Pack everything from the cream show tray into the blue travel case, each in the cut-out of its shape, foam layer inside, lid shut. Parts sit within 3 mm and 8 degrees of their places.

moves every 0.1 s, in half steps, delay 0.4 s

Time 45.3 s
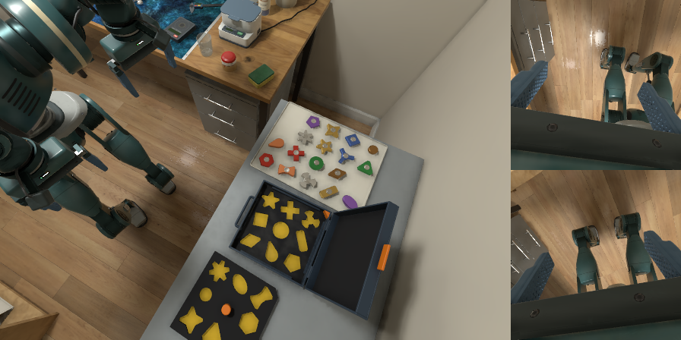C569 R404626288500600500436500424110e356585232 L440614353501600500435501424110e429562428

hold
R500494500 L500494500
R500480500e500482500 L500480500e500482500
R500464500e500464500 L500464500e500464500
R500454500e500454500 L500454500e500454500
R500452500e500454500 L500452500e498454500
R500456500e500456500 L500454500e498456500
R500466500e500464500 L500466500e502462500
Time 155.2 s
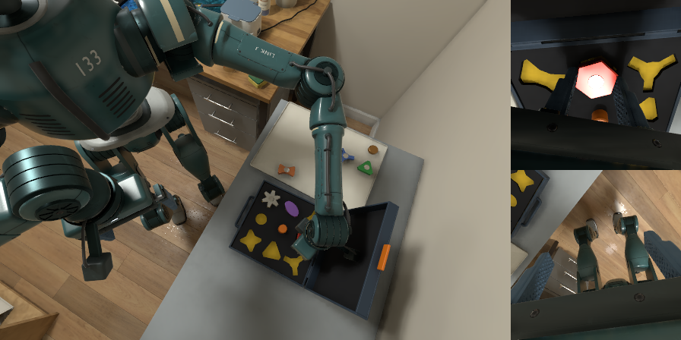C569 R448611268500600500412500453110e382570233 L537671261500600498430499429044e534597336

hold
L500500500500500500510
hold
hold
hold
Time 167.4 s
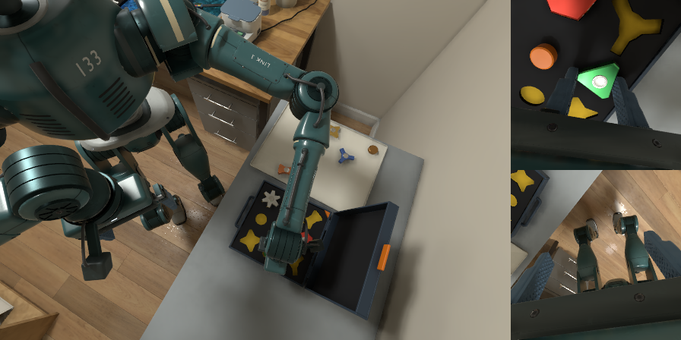C569 R448611268500600500412500453110e382570233 L515671255500600498480498402043e531598328

hold
hold
L496500499
L494502499
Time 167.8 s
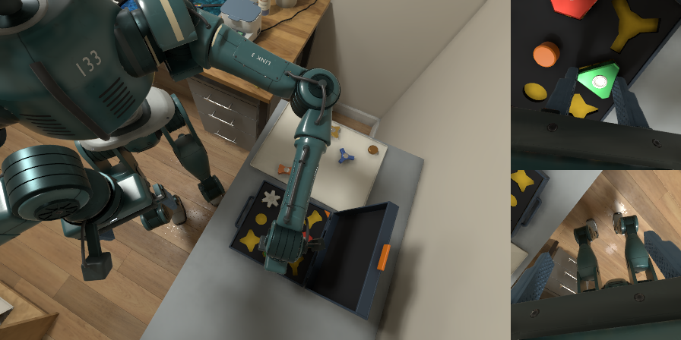C569 R448611268500600500412500453110e382570233 L515669255500600498480498402043e531597328

L496506499
L500510502
L500512500
L500512500
L500508500
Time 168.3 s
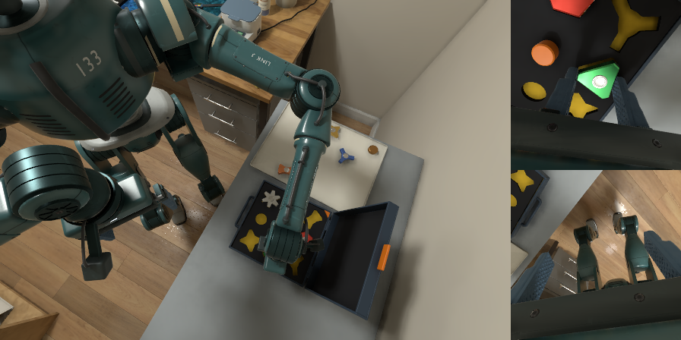C569 R448611268500600500412500453110e382570233 L514669255500600498480498402043e531597328

hold
hold
L500500500500500500510
L500500500500500500504
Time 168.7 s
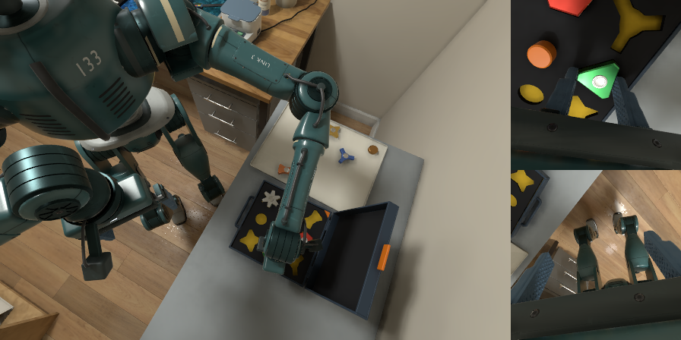C569 R448611268500600500412500453110e382570233 L514672255500600498480498402043e531599328

hold
hold
L502496502
L508476508500498500500
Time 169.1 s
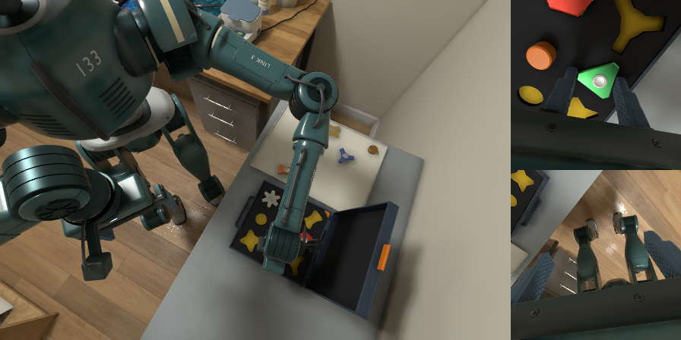C569 R448611268500600500412500453110e382570233 L514672255500600498480498402049e531599328

L520456521500496500500
L541464544500492500500
L561484565500490500500
L571496577500488500500e525484581
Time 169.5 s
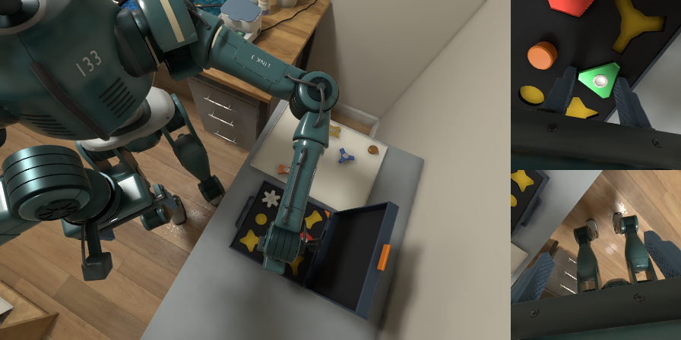C569 R448611268500600500412500453110e382570233 L515671255500600498480498402047e531599328

L571500577500486500500
L571500575502486500500
L571500575502488500500
L573500576500488500500
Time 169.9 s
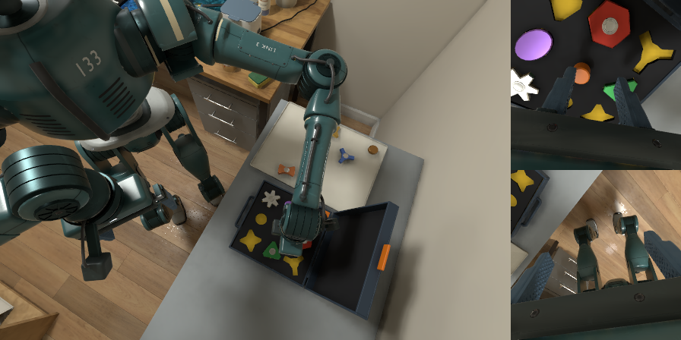C569 R448611268500600500412500453110e382570233 L525665266501600497486498401047e535595339

L576500574500488500500
L576500572500488500500
L576500570500486500500
L579500569500486500500
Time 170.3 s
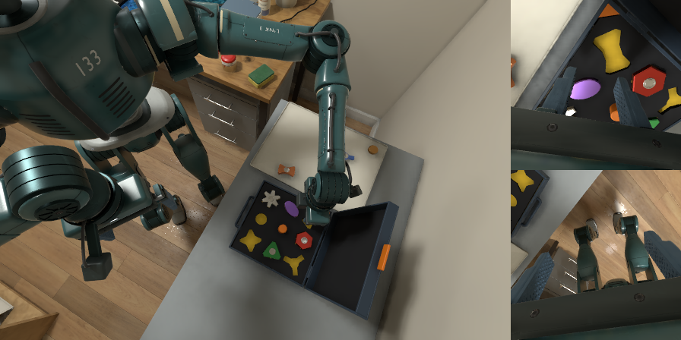C569 R448611268500600500412500453110e382570233 L541665283501600498496498400047e538593356

L579500569500488500500
L579500569502488500500
L581500567502488498500
L582500565500486498500
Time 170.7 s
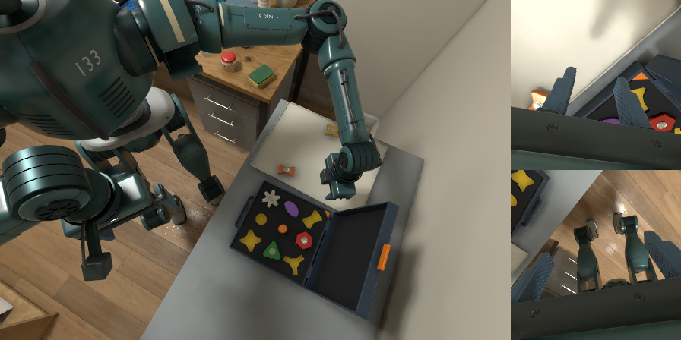C569 R448611268500600500412500453110e382570233 L558665299501600498506498400047e538591370

L582500564500486500500
L582500565500488500500e503498497
L582502564500488498500e502496490
L582506564500488498500
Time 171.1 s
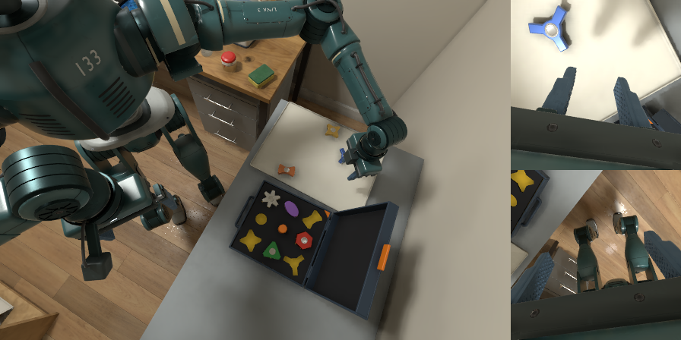C569 R448611268500600500412500453110e382570233 L576665315502600499515499401047e537590377

L577512560500488500500
L554526543500490500500
L530538523500494498500
L513528507
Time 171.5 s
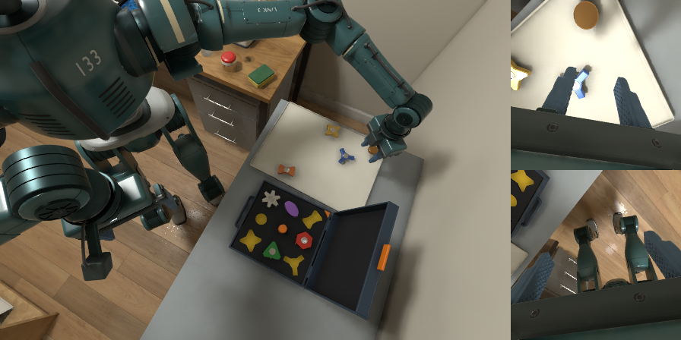C569 R448611268500600500412500453110e382570233 L594665330502600499525499403047e537590377

hold
hold
hold
L500518500500500500493
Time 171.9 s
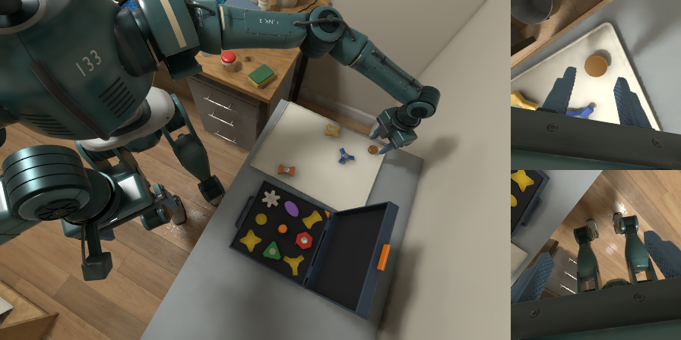C569 R448611268500600500412500453110e382570233 L604671338502600499531499405047e538594369

L500536500
L500538500
L500528500
L500514500
hold
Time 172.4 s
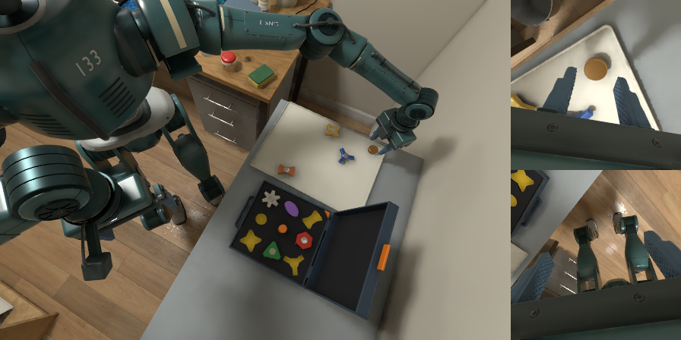C569 R448611268500600500412500453110e383570233 L604673338502600499531499405042e538596368

L500500500
hold
L500500502500498500460
hold
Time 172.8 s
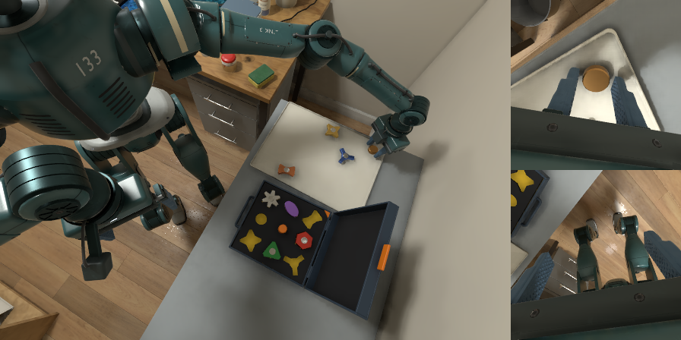C569 R448611268500600500412500453110e383570233 L604679338502600499531499405040e537599365

L500500500
hold
hold
hold
L500494498
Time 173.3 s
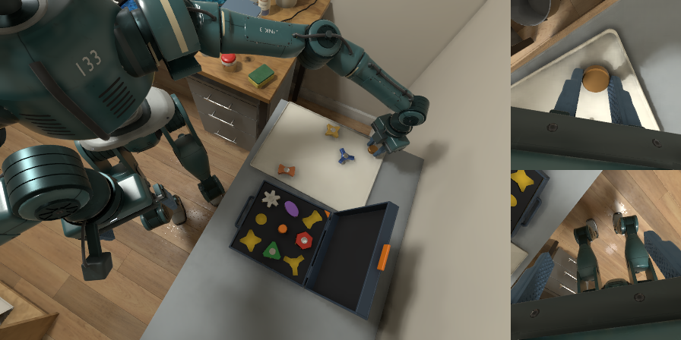C569 R448611268500600500412500453110e383570233 L604679338502600499532499405032e537599365

L498464498500504500500
L491434496500506500500
L464428480500508500500
L437442461500512500500
L417466449500514500500
L408488443500514502500
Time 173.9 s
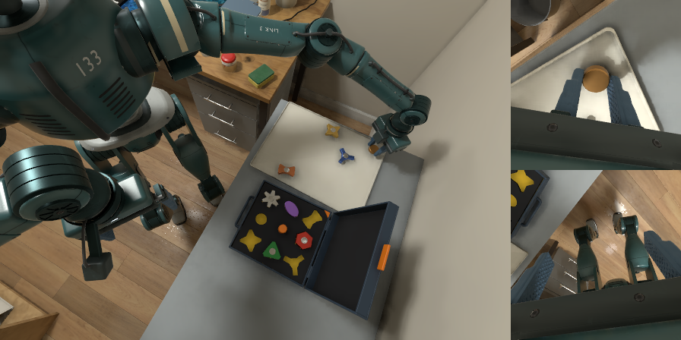C569 R448611268500600500412500453110e382570233 L604676338502600499530499405031e538597367

L404500442500514502500
L404502442502514502500
L404500442500514502500
L402500441500514502500e504496491
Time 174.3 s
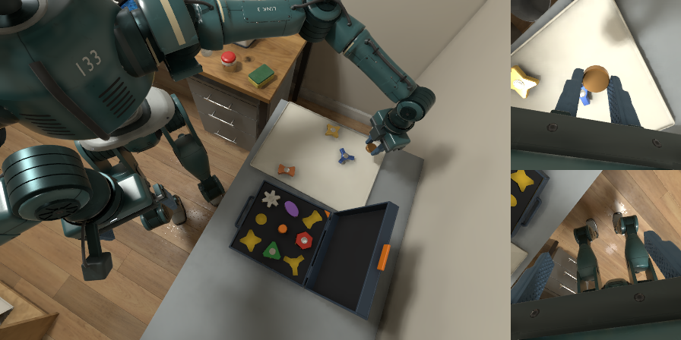C569 R448611268500600500412500453110e383570233 L592664330503600499522498403031e536590379

L404500442500514502500e506496481
L405500440500514500500
L404502442500514500500
L406500442500514502500
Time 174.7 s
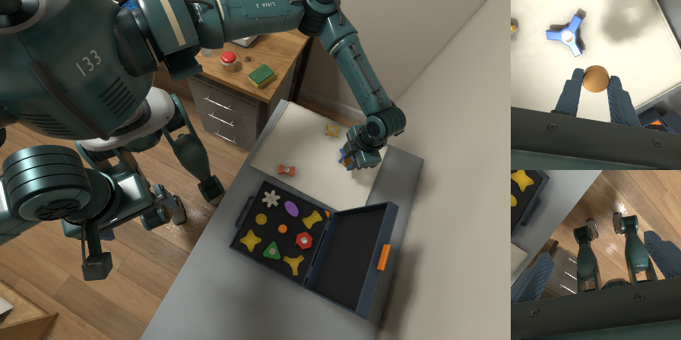C569 R448611268500600500412500453110e383570233 L571664317502600499512498401031e535589382

L406500442500514502500
L404500442500514500500
L404500442500514500500e506504436
L407500440500514500500
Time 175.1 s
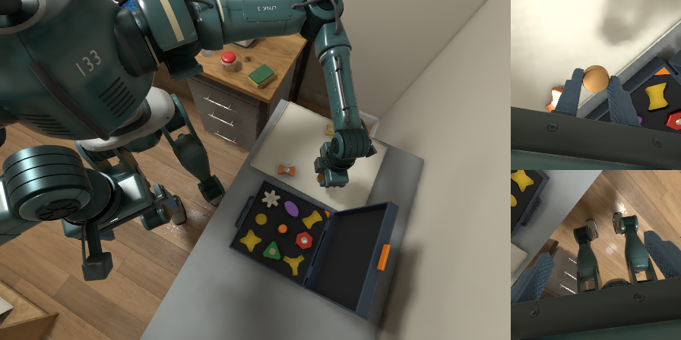C569 R448611268500600500412500453110e383570233 L550664303502600498501498400031e537590377

L407498440500514502500
L408500445500514502500
L428508457500510500500
L449514470500506500500
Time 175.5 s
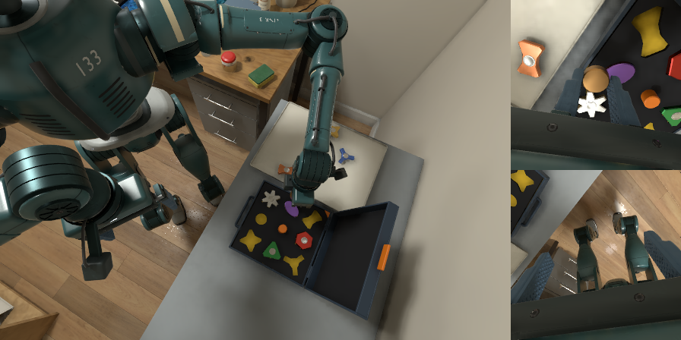C569 R448611268500600500412500453110e383570233 L529664290501600498491498400031e538592364

L475510484
L493502494
hold
hold
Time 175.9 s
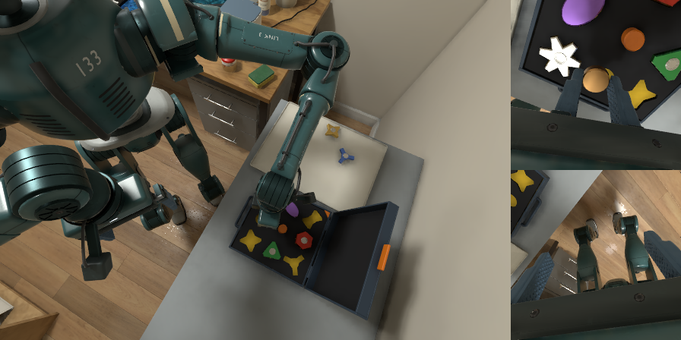C569 R448611268500600500412500453110e383570233 L510664278501600498481498402031e537594348

L500516500500502500500
L500530500
L500530502
L500522502
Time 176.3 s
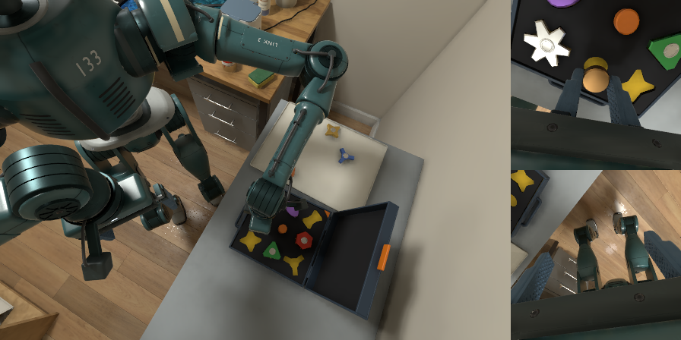C569 R448611268500600500412500453110e383570233 L506666276500600498480498402031e537596345

L500516500e499500496
L500512500
hold
hold
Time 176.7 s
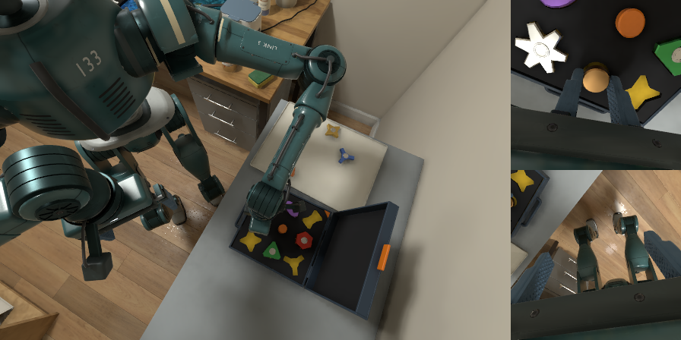C569 R448611268500600500412500453110e382570233 L506671276500600498479498402031e536598344

L500500500
hold
L500500500500500500510
L500500500500500500504
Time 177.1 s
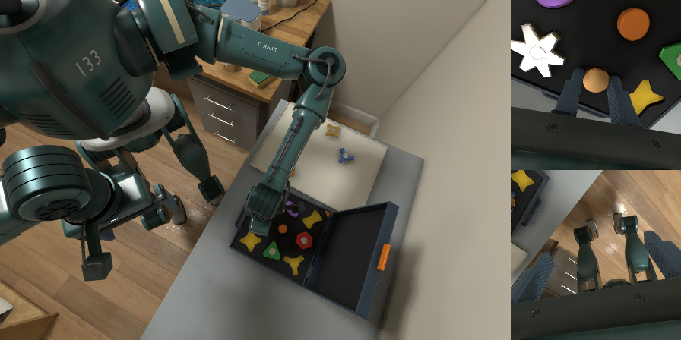C569 R448611268500600500412500453110e383570233 L506673276500600498479498402031e536598344

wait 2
L500496502
L503474507
L509454516
L525460543
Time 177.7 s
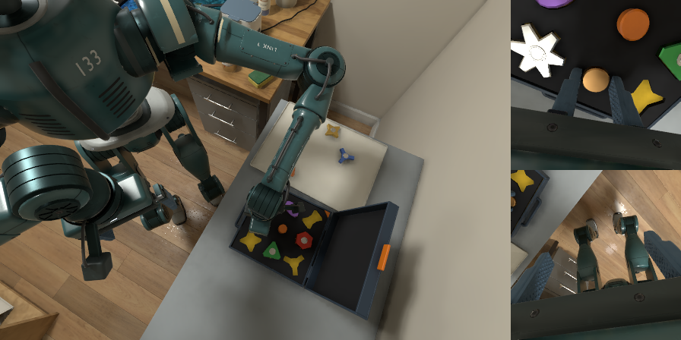C569 R448611268500600500412500453110e382570233 L506673276500600498479498402035e536598344

L540478570
L545492584500498500500
L544498586
L544500586
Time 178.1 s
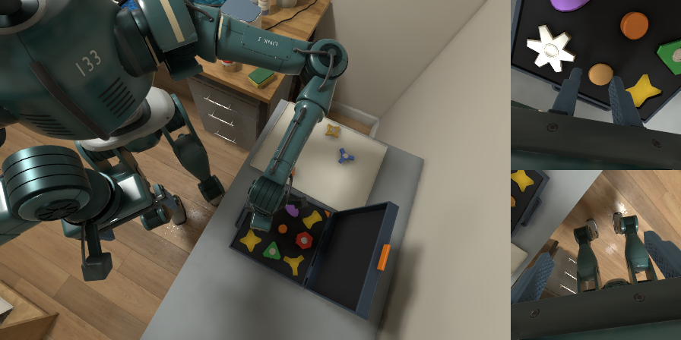C569 R448611268500600500412500453110e382570233 L508667279500600498479498402035e537596347

L546502586
L545506584
L542514579500498500500
L529526554
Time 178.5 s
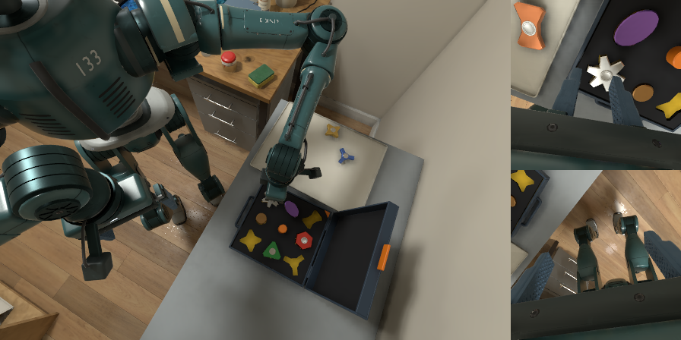C569 R448611268500600500412500453110e382570233 L518665298501600498480498402035e538592367

L514536528
L506524510
L501508504
L500500500
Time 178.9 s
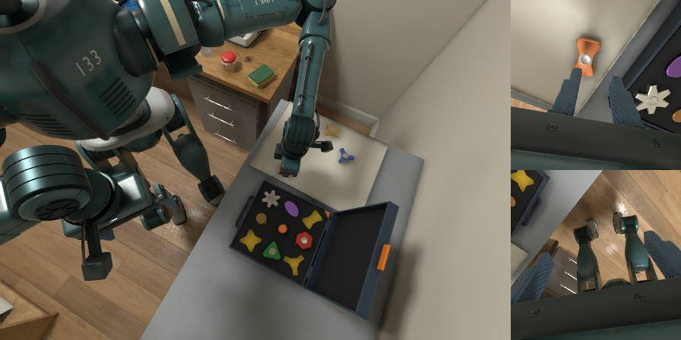C569 R448611268500600500412500453110e382570233 L528667315501600497481498402035e534589387

L500500500
L500504498
L500518498
L500534500
L500536500
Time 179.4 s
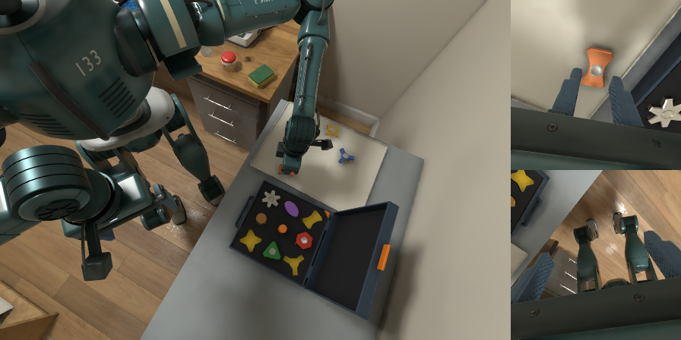C569 R448611268500600500412500453110e382570233 L529672318501600498481498402035e533588389

L500528500
L500514500
hold
hold
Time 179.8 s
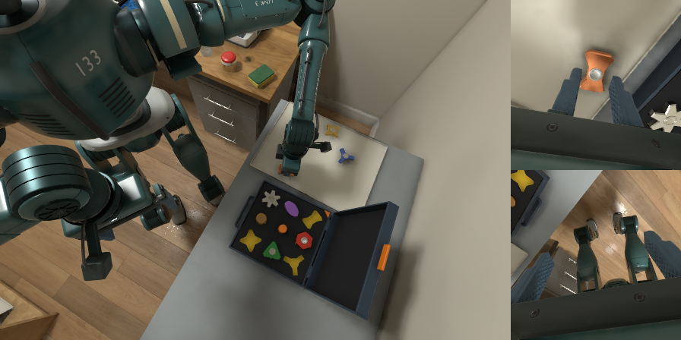C569 R448611268500600500412500453110e382570233 L529676317501600498481498402035e534589387

L500500500500500500465
hold
hold
hold
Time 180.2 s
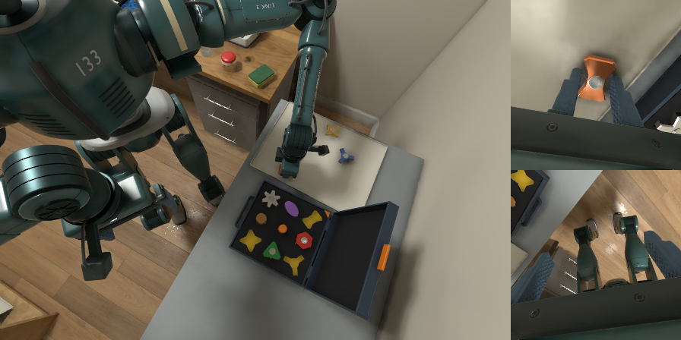C569 R448611268500600500412500453110e383570233 L529679317501600498481498402035e534590386

hold
hold
L500494500
L500472500500496500500
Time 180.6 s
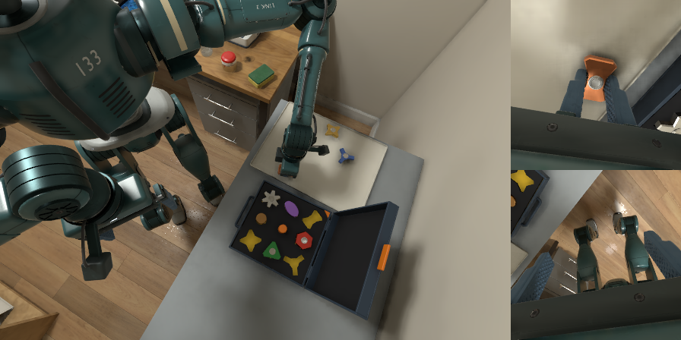C569 R448611268500600500412500453110e383570233 L529679317501600498481498402024e534590386

L503446495500490500500
L508436481500478500500
L514440464502470500500
L520460445502466500500
L525478434500464500500e519504445
L528490428498466500500e517502434
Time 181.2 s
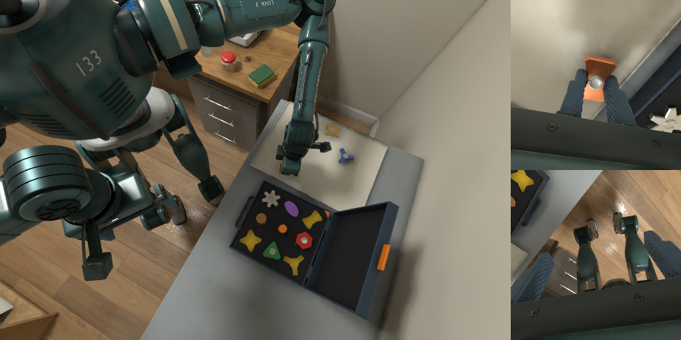C569 R448611268500600500412500453110e383570233 L529673317501600498484498401024e533589388

L529496427498466500500
L528500428500466500500
L529500427500466500500
L529500427498466498500
